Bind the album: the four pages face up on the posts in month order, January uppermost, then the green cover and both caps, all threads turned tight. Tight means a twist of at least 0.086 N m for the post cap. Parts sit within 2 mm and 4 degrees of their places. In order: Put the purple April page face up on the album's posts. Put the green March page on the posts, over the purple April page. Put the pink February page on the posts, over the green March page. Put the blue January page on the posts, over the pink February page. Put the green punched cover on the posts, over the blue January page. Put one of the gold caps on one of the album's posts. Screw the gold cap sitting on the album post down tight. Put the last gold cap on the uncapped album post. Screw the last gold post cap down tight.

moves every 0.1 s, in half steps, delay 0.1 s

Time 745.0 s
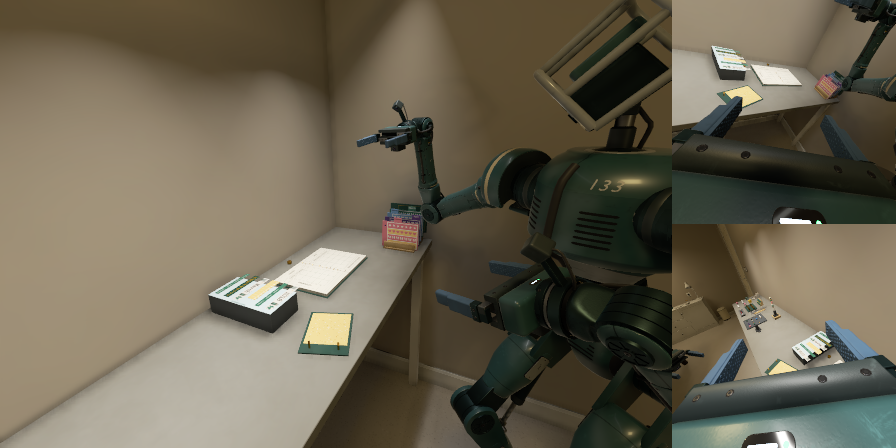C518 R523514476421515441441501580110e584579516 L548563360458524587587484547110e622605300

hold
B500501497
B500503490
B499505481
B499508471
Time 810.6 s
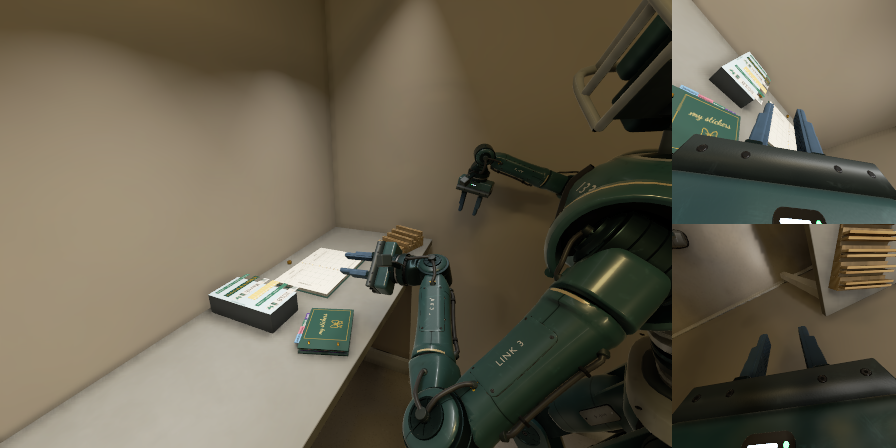C518 R616583523494597524418482554040e685559489 L498580415420518558540444572030e524584310

R516506518508474478500e500484503 L500474459435548507500
R515506517508478481500e500486503 L500478459440546508500
R511504514505482484500e499492502 L500480462447542506500
R510502510506484487500 L500484469455534505500
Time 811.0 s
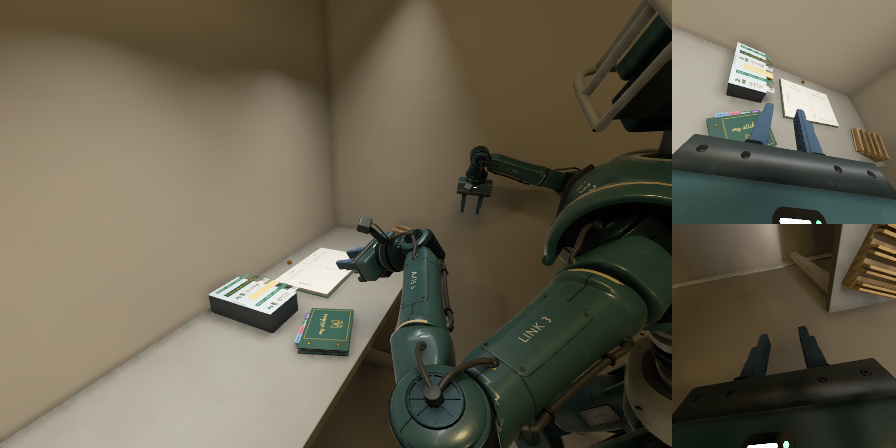C518 R619585526505595529407493537040e685556490 L498574407440543568567480572030e520559295

R507502508503488490500 L500486474463528504500
R505502507503492493500 L499492482473520501500
R502502504502494494500 L499494486483512502500
R502500501 L499498494492506501500
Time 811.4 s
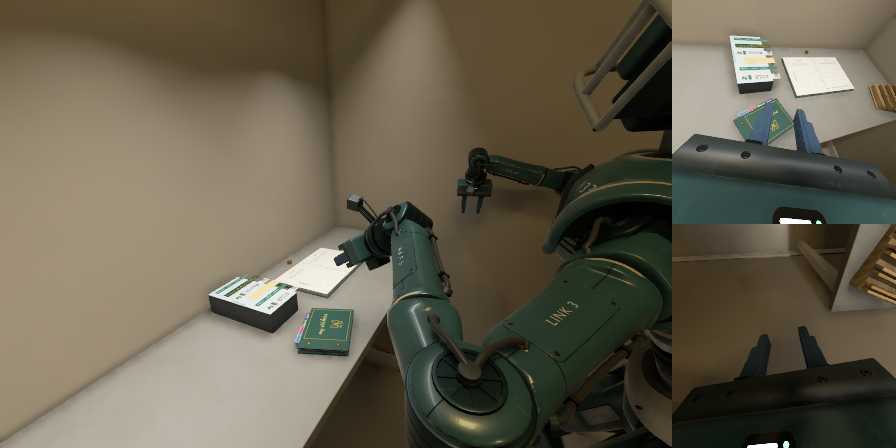C518 R621585528509594533404499529040e684556490 L498571402452559565579498561030e521553292

hold
hold
L500500500500500500500
hold
B501498505
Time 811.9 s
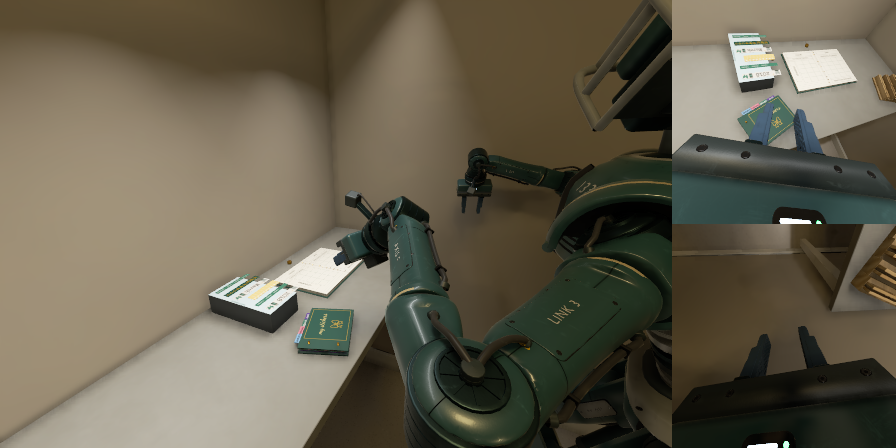C518 R621585528510594533404500528040e684556490 L498571401453560564581500559030e521553292

B503496513
B506493523
B509490533
B512488542
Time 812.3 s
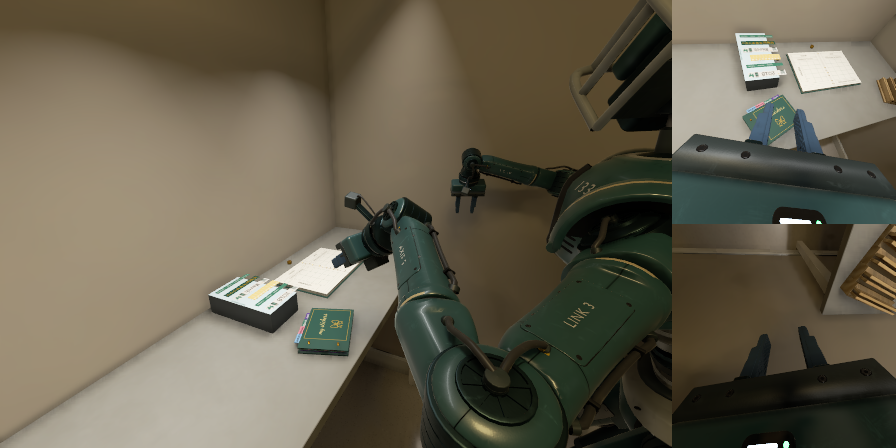C518 R611585530508594533402500522040e677556497 L496571396449560561577500564030e526553289

B514486549
B516483556
B517481563
B519480569
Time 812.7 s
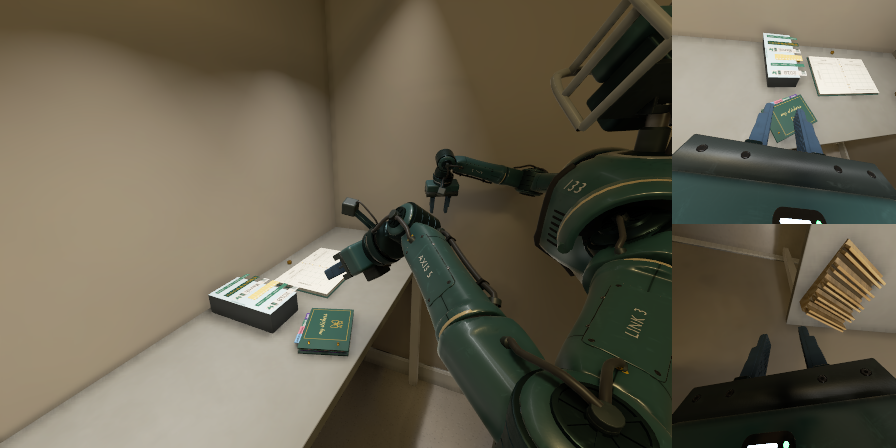C518 R584585534502594534400500506040e654556511 L493571383439560552565500576030e540553282

B520479573
B522477578
B523477581
B523477582
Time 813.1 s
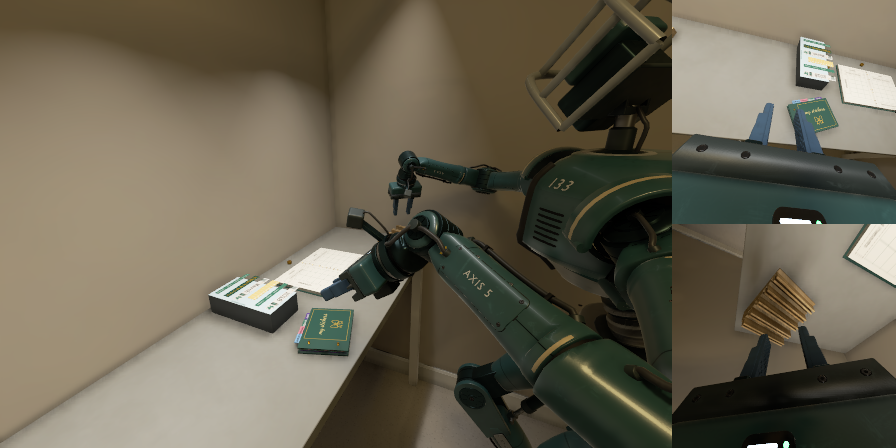C518 R546585531494594534402500483040e620556525 L492571363429560537546500589030e561553275

R500500500 B523477582
B523476581
B522477579
B522478577
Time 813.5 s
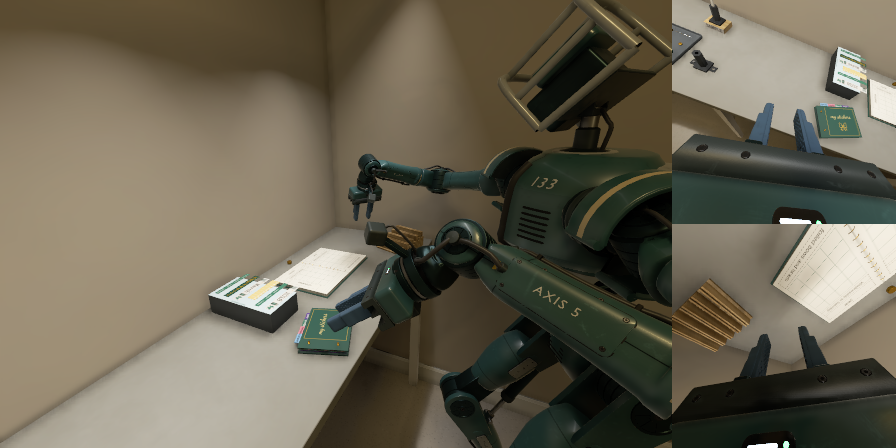C518 R508585519486594531409500459040e581556531 L496571343422560519523500597030e584553274

B521479573
B519481567
B517482562
B515484554
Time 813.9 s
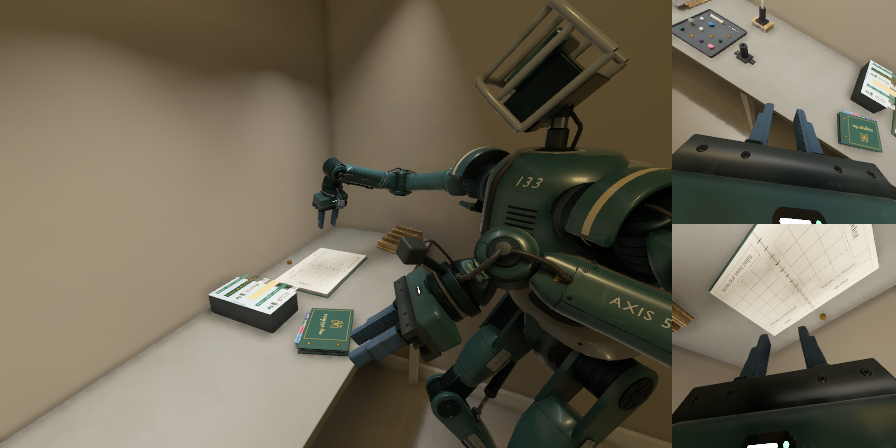C518 R479585501480594528419500442040e548556528 L503571327420560502503500600030e603553278

B513486547
B510489539
B507491529
B505494520
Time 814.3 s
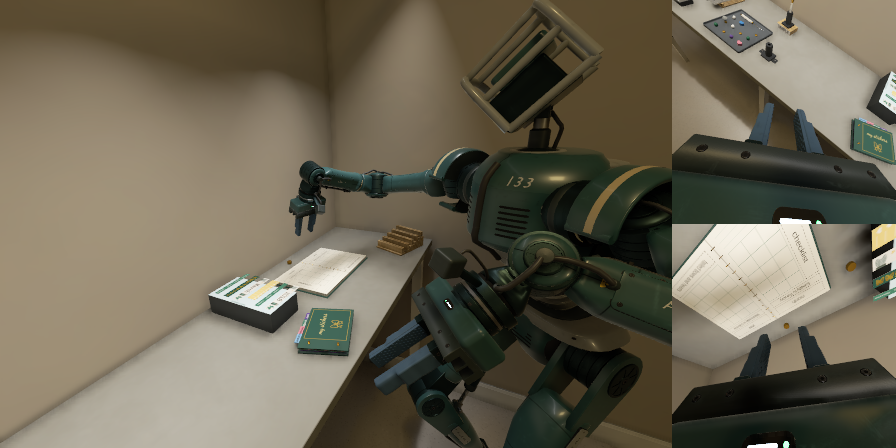C518 R464585489477594525426500432040e529556523 L509571318420560493491500600030e614553281

B503497511
hold
hold
hold
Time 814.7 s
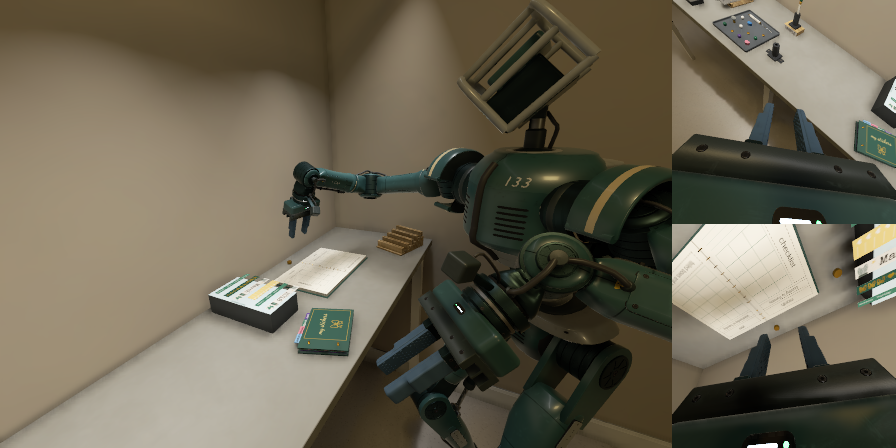C518 R462585486476594525428500431040e526556522 L510571316420560491489500599030e616553282

hold
hold
R491514518500502500500
R480530541500504500500
R470544563500506500500
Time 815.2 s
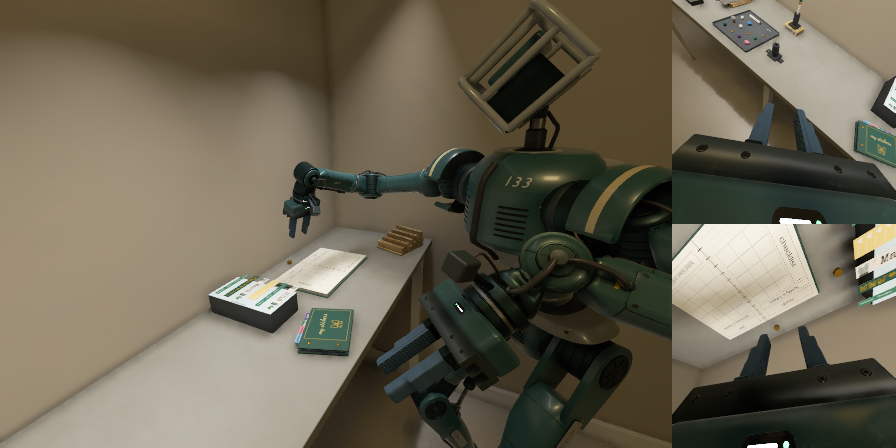C518 R460587489477594525427500432040e527556524 L510571316420560491489500599030e616553282

R465550572500508500500
R463556578500508500500
R464560574500506500500
R468560562502504501500
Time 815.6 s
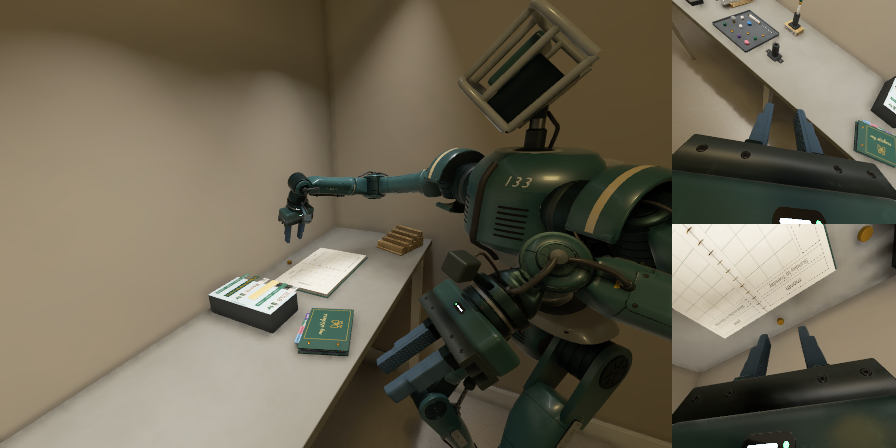C518 R453598504479594526423500436040e530558525 L510571317420560491489500599030e616553282

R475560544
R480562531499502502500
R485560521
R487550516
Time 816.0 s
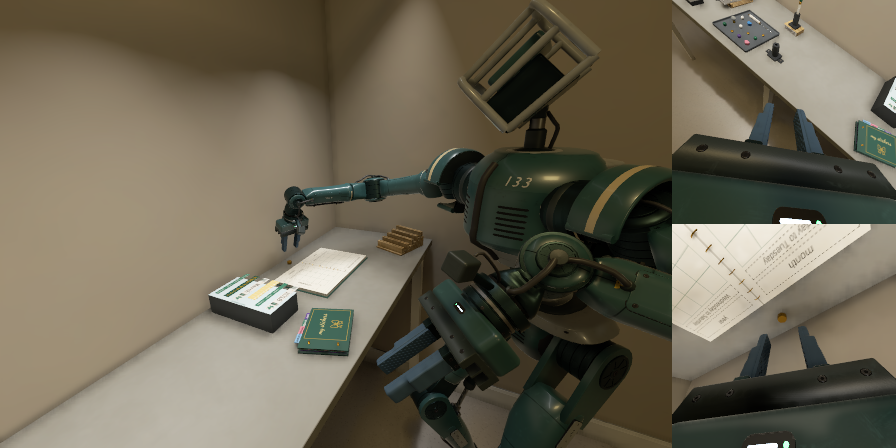C518 R447611513479594526422500437040e530561524 L510571317421560491489500599030e616553282

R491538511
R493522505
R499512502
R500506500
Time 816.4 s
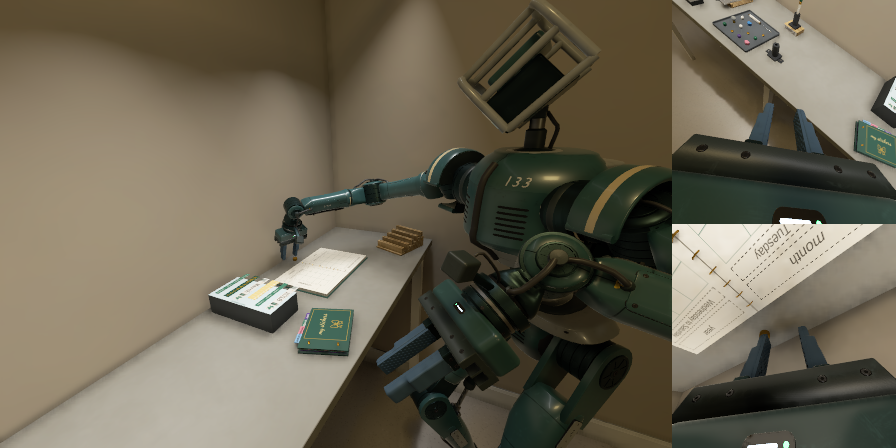C518 R446618515479594526422500437040e529563523 L510571317421560491489500599030e616553282

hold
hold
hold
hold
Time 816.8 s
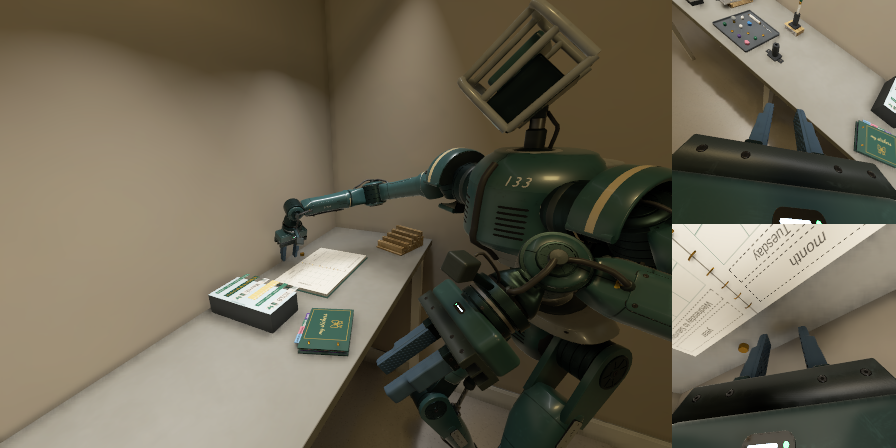C518 R446619515478594526422500437040e529563523 L510571317421560491489500599030e616553282

R512498520500490497500
R523498542498482496500
R533500560495474496500
R538502564494470495500
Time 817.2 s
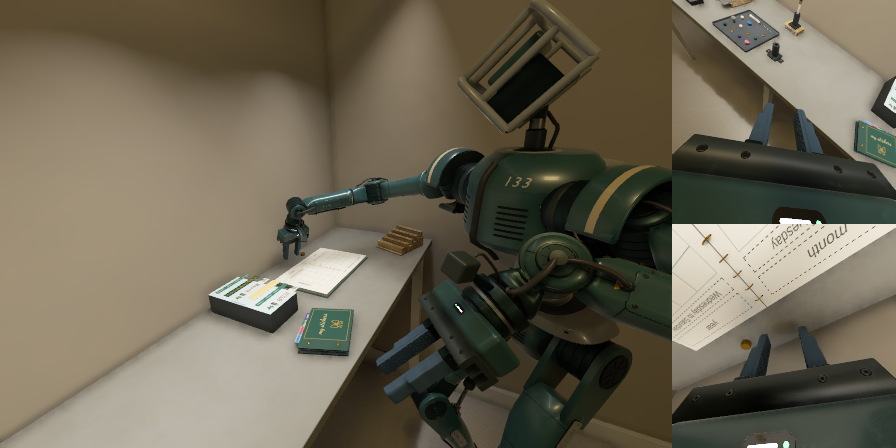C518 R449619521478595523428500431040e535560529 L510571317420560491489500599030e616553282

R535500559495474493500
R526500544497480495500
R515500525497488497500
R507500513498494499500
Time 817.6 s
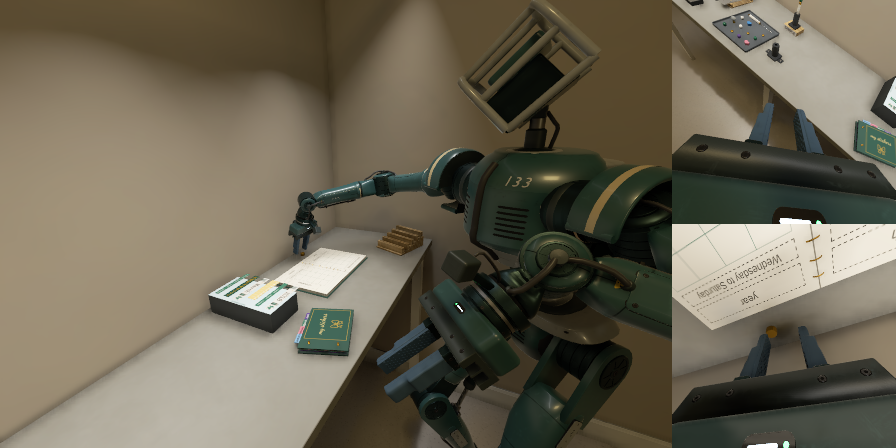C518 R455619532477596517441500419040e542556535 L510571317420560491489500599030e616553282

R503500505
hold
R500500500500500500500
R500500500
R500502500
R501512508
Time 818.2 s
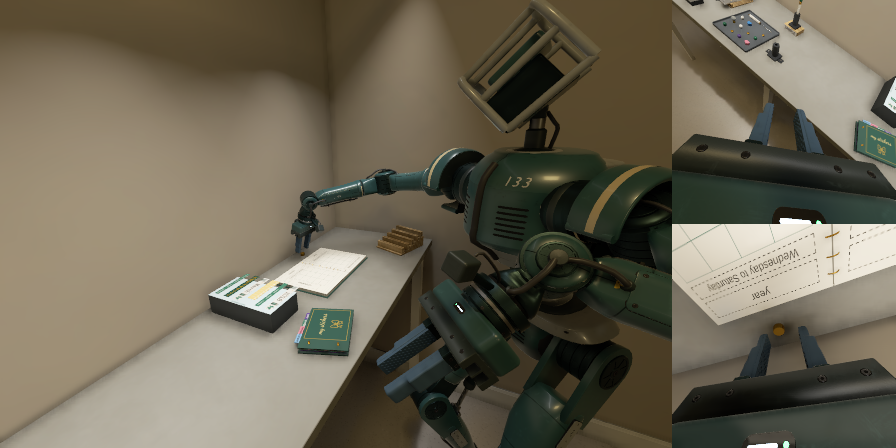C518 R456619533477596516443500418040e542556535 L510571317421560491489500599030e616553282

R500524516
R497528513
R495526509
R497516503
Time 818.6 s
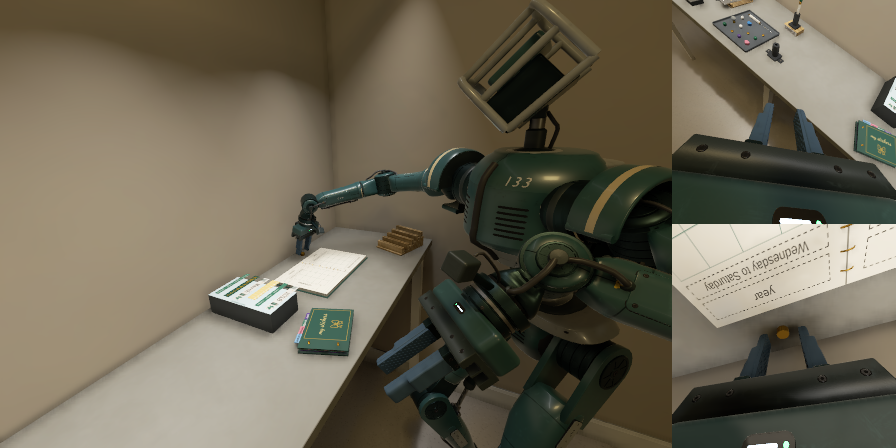C518 R456623536477596516443500418040e541557534 L510571317420560491489500599030e616553282

hold
R500500500
R500500500500500500460
hold
R500500500
hold
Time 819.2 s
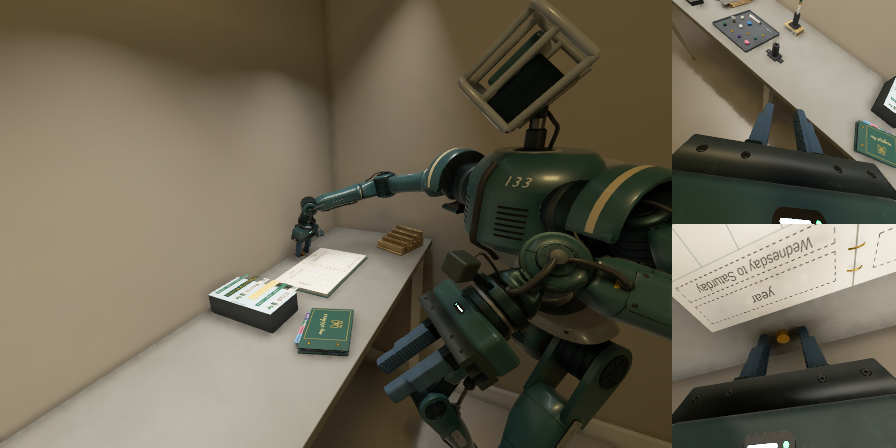C518 R455625536477596516443500418040e541558534 L510571317421560491489500599030e616553282

hold
hold
hold
hold
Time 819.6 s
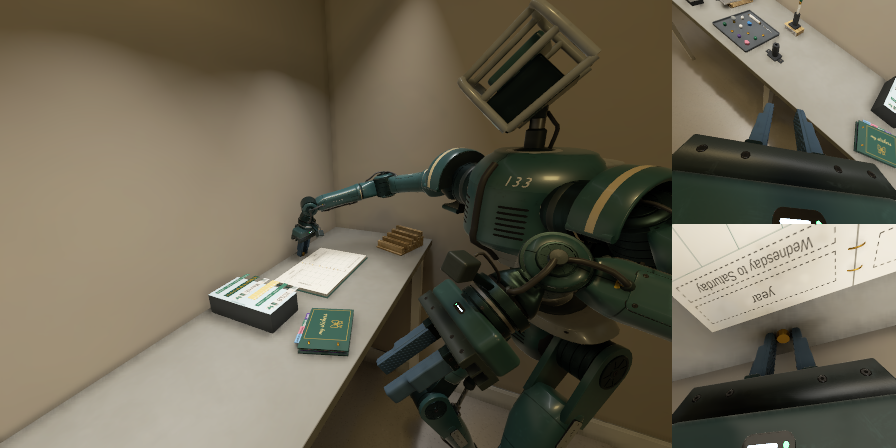C518 R455625536477596516443500418018e541558534 L510571317421560491489500599030e616553282

hold
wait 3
R505474497
R512444492
R520416485
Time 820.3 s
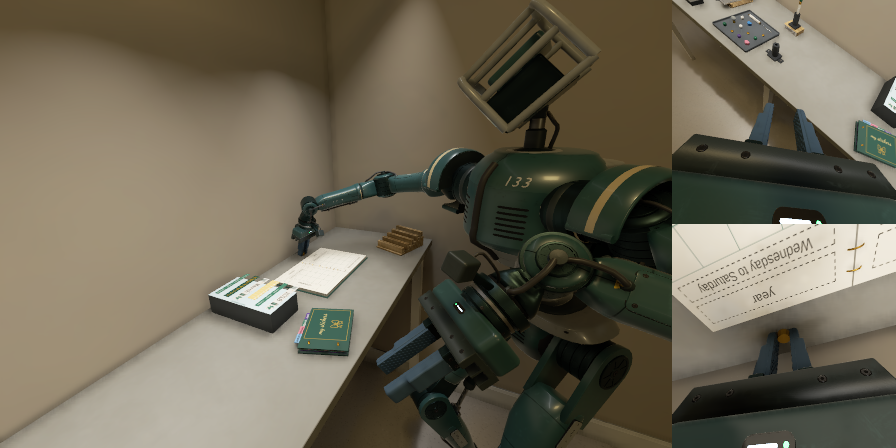C518 R456621536477596516443500418017e543555535 L510571317421560491489500599030e616553282

R524406476500498500500
R526420452500488500500
R528444425498476499500
R528470405498468499500
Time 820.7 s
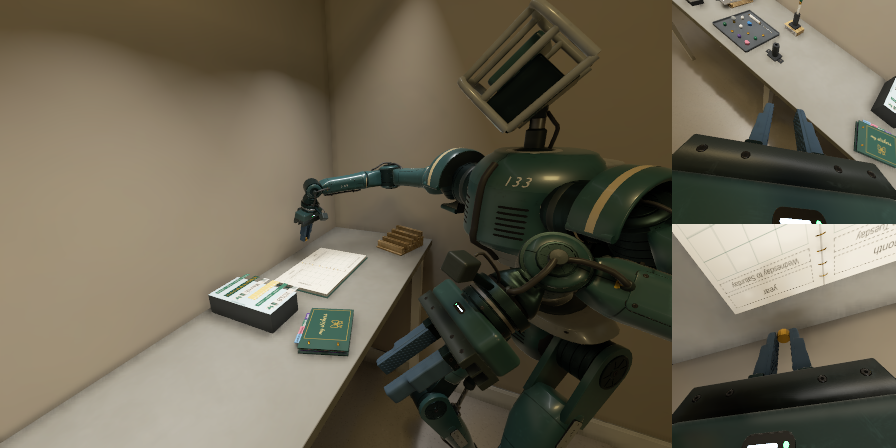C518 R462604527476596515448500415017e548549539 L510571317420560491489500599030e616553282

R527488396498464499500
R527496393500462500500
R527496391498462499500
R527496388498462499500
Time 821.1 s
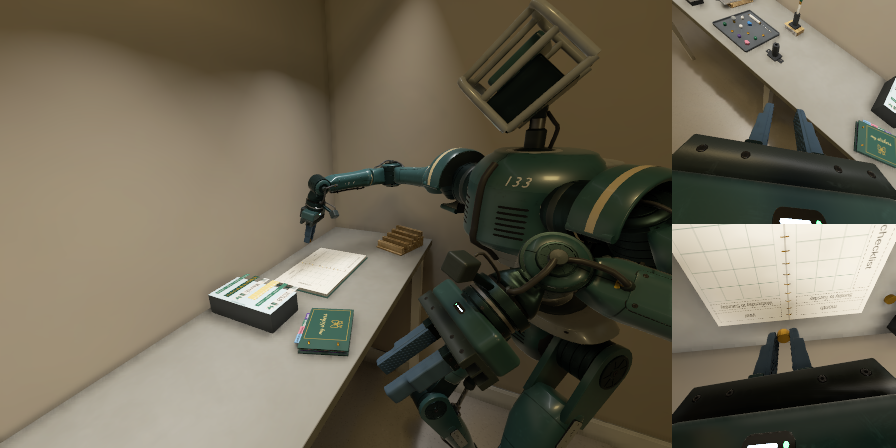C518 R468601505473596508473500404017e547550538 L510571317421560491489500599030e616553282

R527496391498462499500
R527496391500462500500
R527494393500462500500
R528496392498462499500
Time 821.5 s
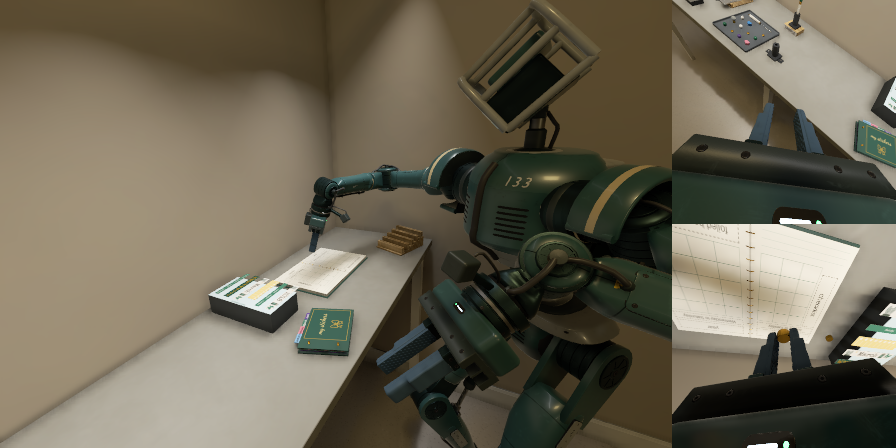C518 R473600482472596500500500400017e540555534 L510571317421560491489500599030e616553282

R528496389498462499500
R527496391500462500500
R528494392500462500500
R530494393498462499500e450520447
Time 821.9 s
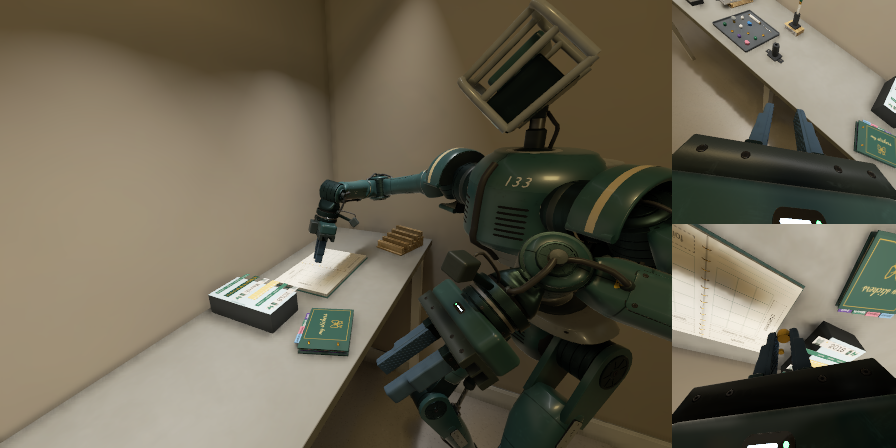C518 R479599459473596493528501404017e530561524 L510571316421560491489500599030e616553282

R530496390498462499500
R527496393499464502500
R530496390499462502500
R530494393500462500500
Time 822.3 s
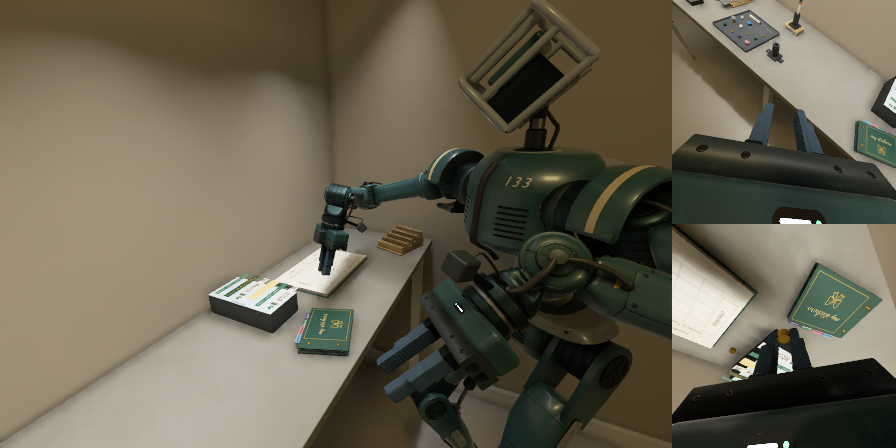C518 R485598435476596485554500416017e519566510 L510571317421560491489500599030e616553282

R529494395498462499500
R530494393498462499500
R529498395500464500500
R524512404500468500500
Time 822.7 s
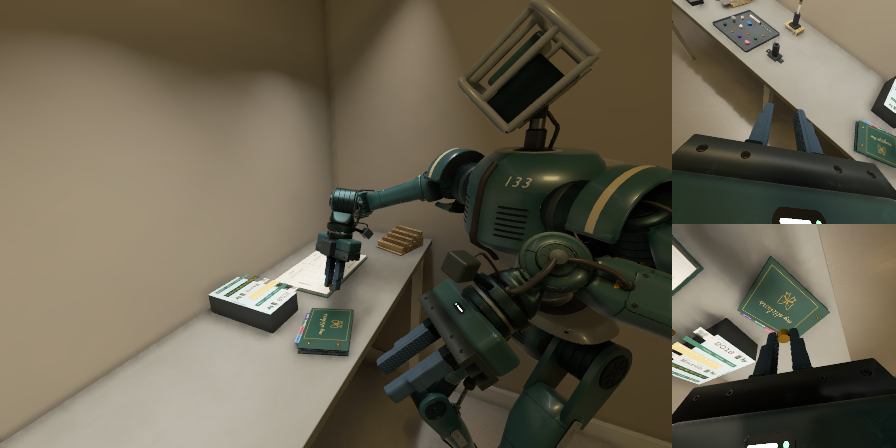C518 R492597412482596479575500434017e511567492 L510571317421560491489500599030e616553282

R517528419499474502500
R506548445497484500500
R498560465
R494558482500498500500
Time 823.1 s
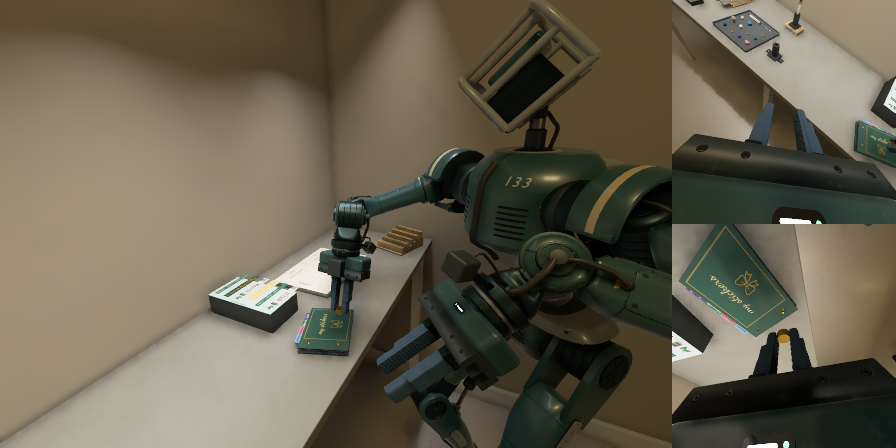C518 R494604397486596476585500447017e510571482 L510571316421560491489500599030e616553282

R493546489
R495528493
R498514496
hold
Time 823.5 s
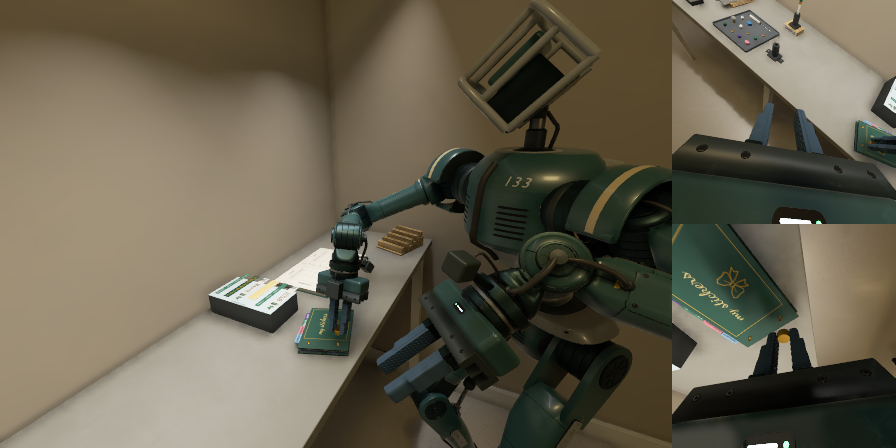C518 R493612394486596477585500448017e511574480 L510571317421560491489500599030e616553282

hold
hold
R500502500
R499508502
R500510503e506512502
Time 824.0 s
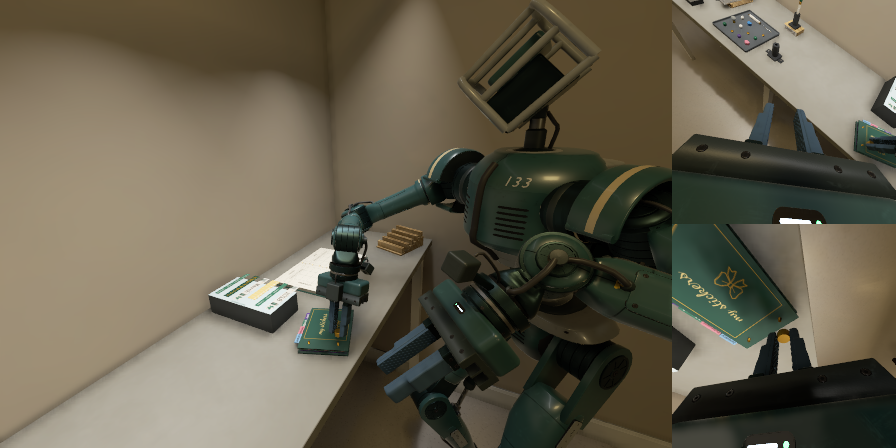C518 R493613394486596477585500448017e511574480 L510571317421560491489500599030e616553282

R499510504
R499510502
R499512502
R499512502
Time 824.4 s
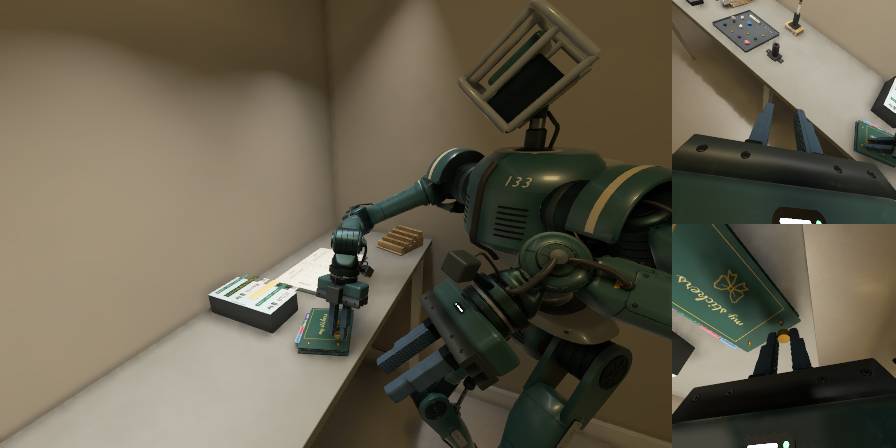C518 R493616395486596477585500448017e512576481 L510571317420560491489500599030e616553282

R499510502
R499510502
R499510502
R500510500
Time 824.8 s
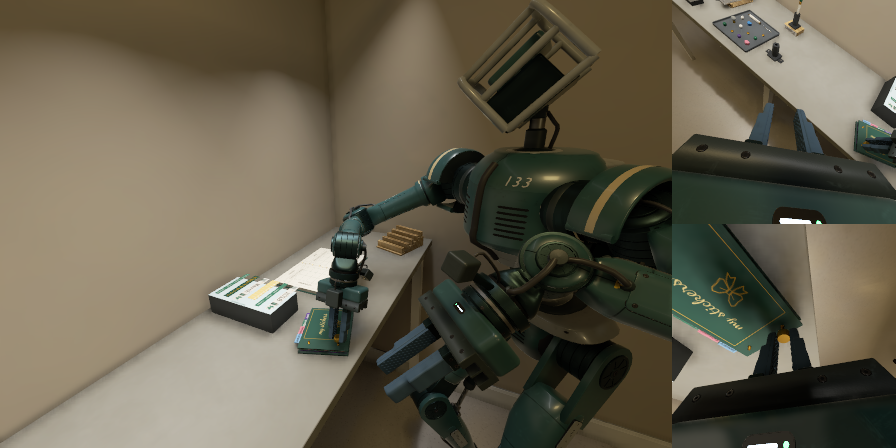C518 R493618395486596477585500448017e512577481 L510571317421560491489500599030e616553282

R500510500
R500512500
R500512500
R500510500
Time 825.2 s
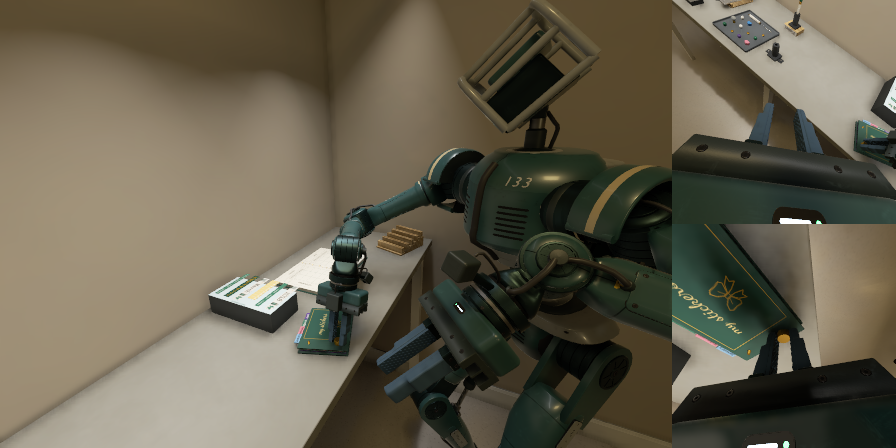C518 R492620395485596477585500448017e513577481 L510571317420560491489500599030e616553282

R500500500
hold
hold
hold
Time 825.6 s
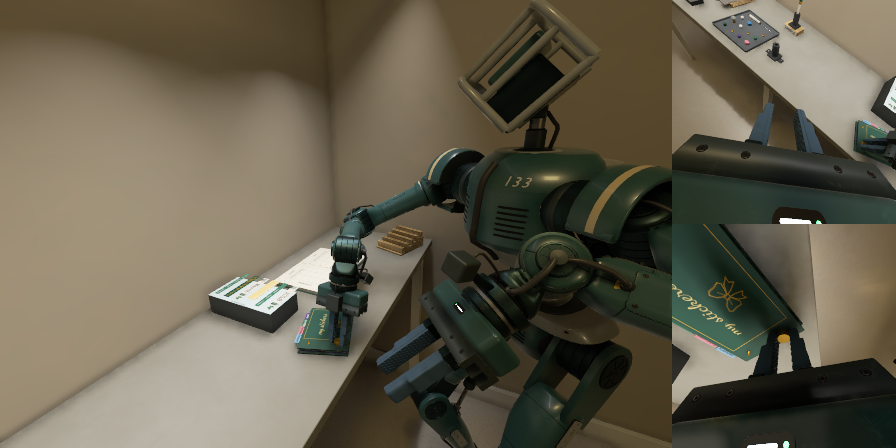C518 R492620395485596477585500448017e513577481 L510571317421560491489500599030e616553282

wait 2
R500500500500500500510
R502500501500500500509
hold
R500500500
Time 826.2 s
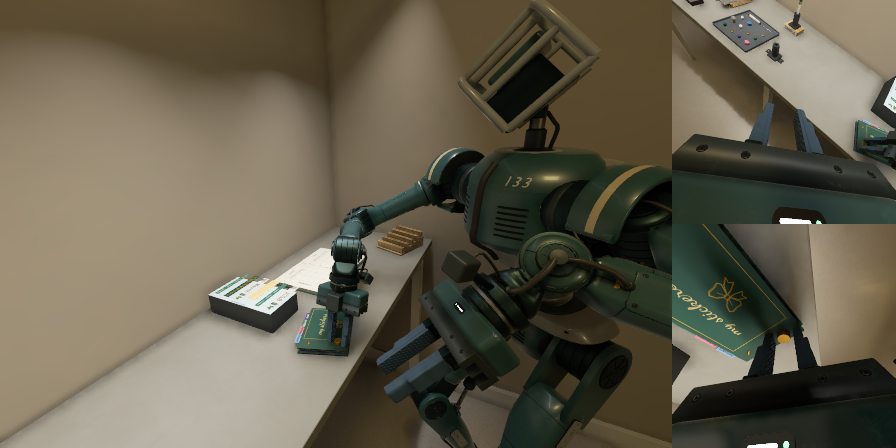C518 R493620395485596477585500448026e513577482 L510571317420560491489500599030e616553282

R500500500505500497500
R500502500516500490500
R500502500527500483500
R499502502534500481500
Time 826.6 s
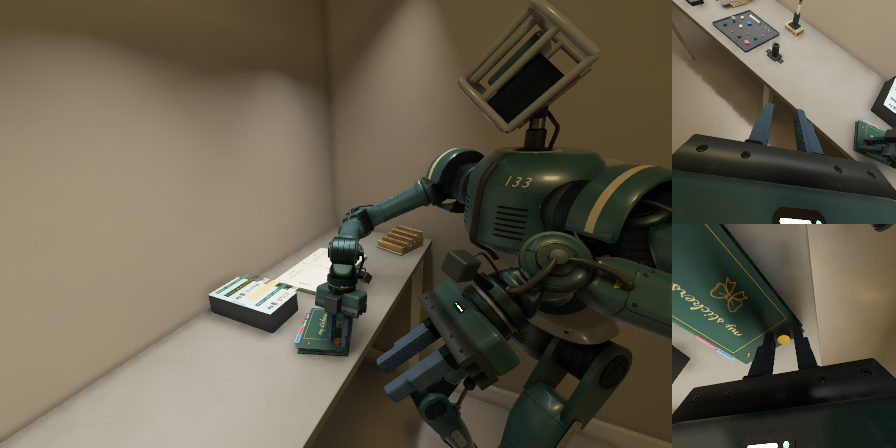C518 R493620395492599487585500448026e511575476 L510571317421560491489500599030e616553282

R500500503528500484500
R502500501515500491500
hold
hold
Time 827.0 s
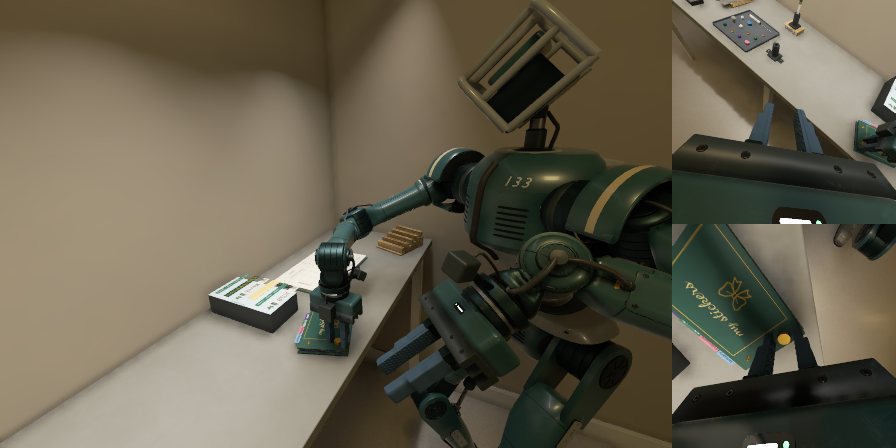C518 R493621395500600500585500448026e510573468 L510571317420560491489500599030e616553282

hold
R500500500500516500474
R500502500500536500500
R500506500500568500500
R500508500499596502500e511524499
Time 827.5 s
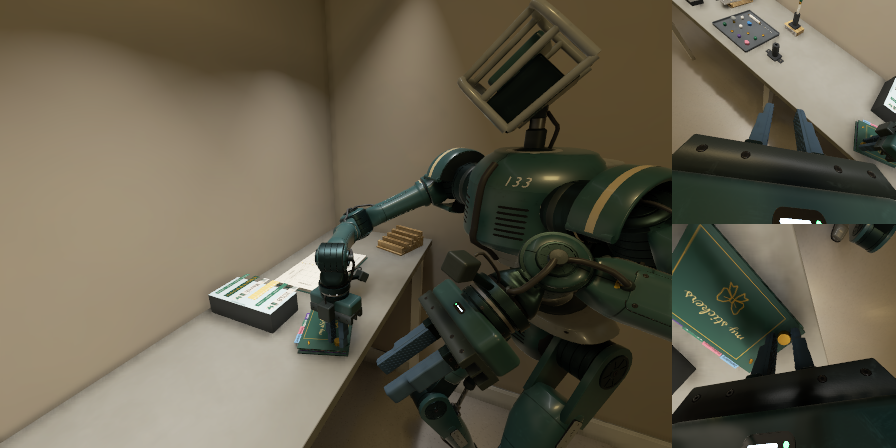C518 R493621395500600500574500433018e510574468 L510571317420560491489500599030e616553282

R500508500499608502500e514530496
R500508500500612500500e513528493
R500508500500612500500e513526493
R500508500500612500500e508516496
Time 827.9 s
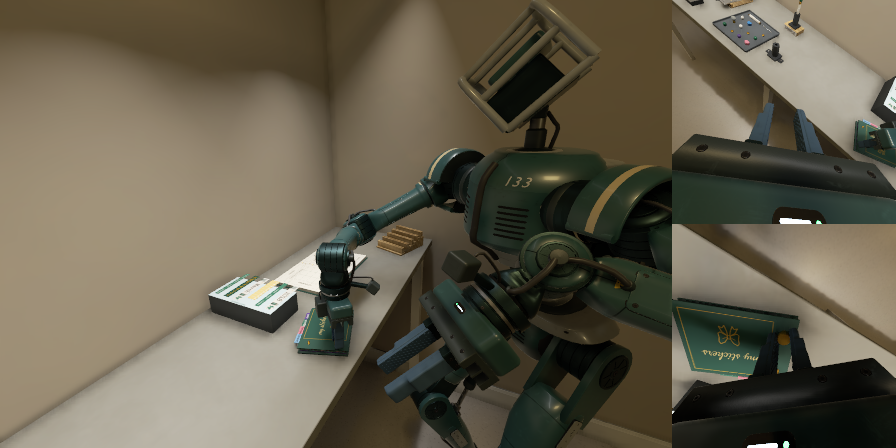C518 R493621396500600500504500400017e513580467 L510571317420560491489500599030e616553282

R500508500500612500500e504508498
R500508500500612500500e502502501
R500508500500612500500e502502501
R500508500500614500500e503506500
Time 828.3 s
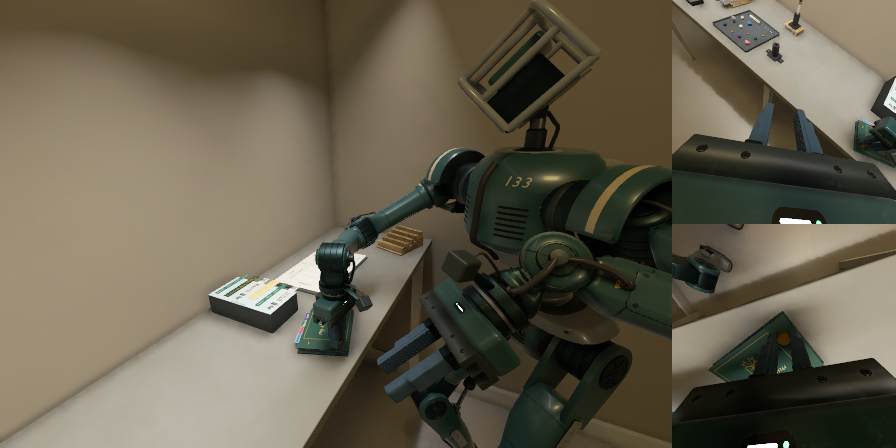C518 R493621396500600500430500428017e513580467 L510571317420560491489500599030e616553282

R500508500500614500500e502504501
R500508500500614500500e503504500
R500508500500614500500e500500503
R500508500500612500500
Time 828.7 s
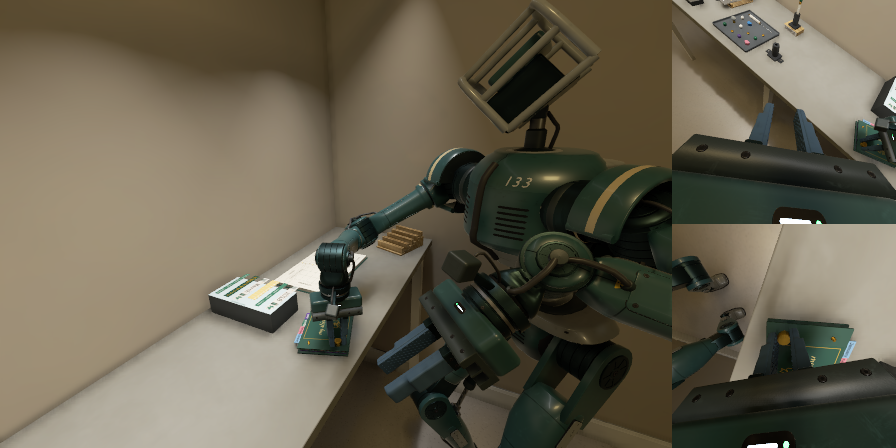C518 R493621396500600500400500503017e513580467 L510571317420560491489500599030e616553282

R500508500500612500500e502504501
R500508500502612501500e503504500
R500508500502612501500e499498502
R500508500500612500500e502504501
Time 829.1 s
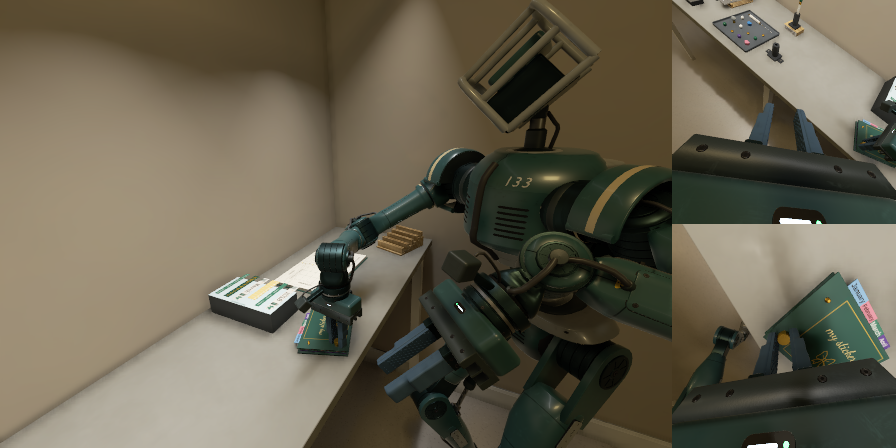C518 R493621396500600500443500582017e513580466 L510571317420560491489500599030e616553282

R500508500500612500500e500500503
R500508500500612500500e503504500
R500508500500612500500e503504500
R500508500500614500500e503506500
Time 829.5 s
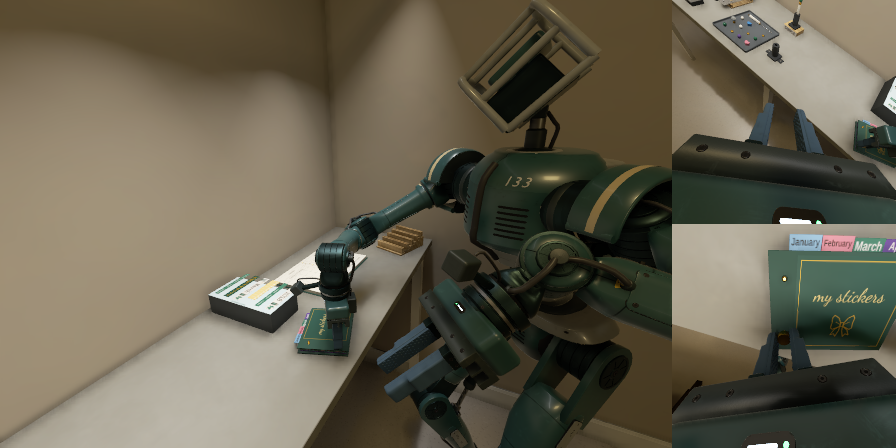C518 R493621396500600500511500599017e513581467 L510571317420560491489500599030e616553282

R500508500500612500500e502502501
R500508500502610501500e502502501
R500504500502592501500
R500502500500564500510
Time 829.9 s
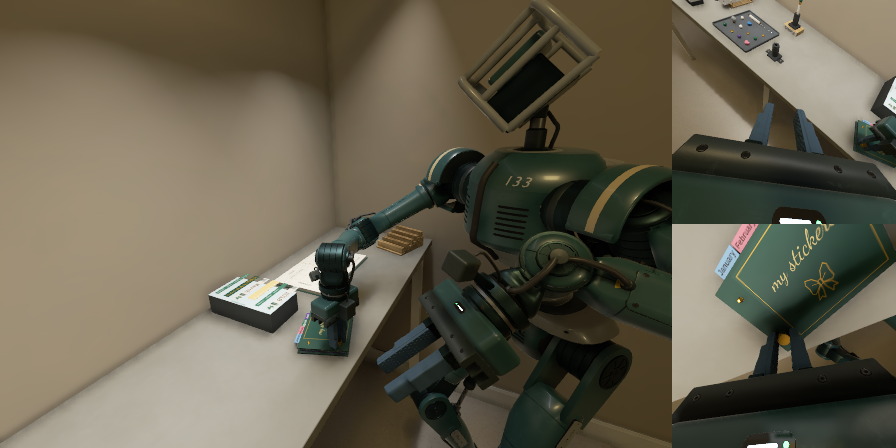C518 R493621396500600500579500561017e513581466 L510571317420560491489500599030e616553282

R500500500500506500508
R500498500500448500500
R500498500500410500500
R500500500500392500500
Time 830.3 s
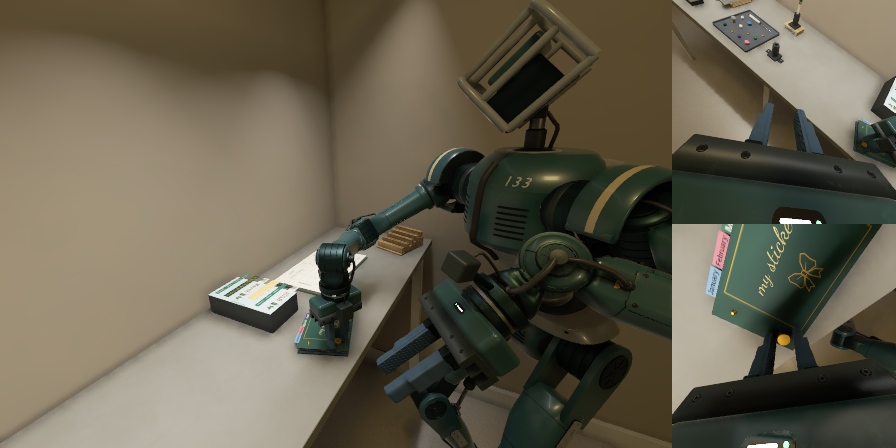C518 R493621396500600500574500567025e513579467 L510571316421560491489500599030e616553282

R500500500501384498500
R499500502501382498500
R499500502498384499500
R500500500498382499500
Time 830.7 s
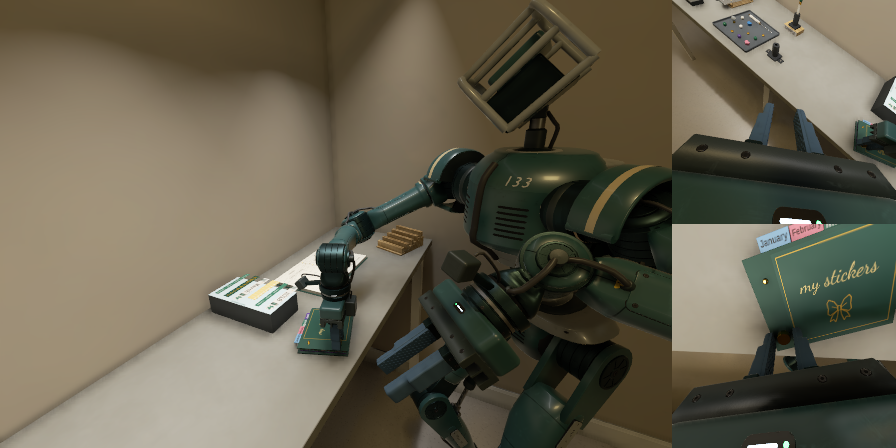C518 R493621396500600500498500600025e510574468 L510571316420560491489500599030e616553282

R500500500500384500500
R500500500500384500500
R500500500501384498500
R500500500501382498500
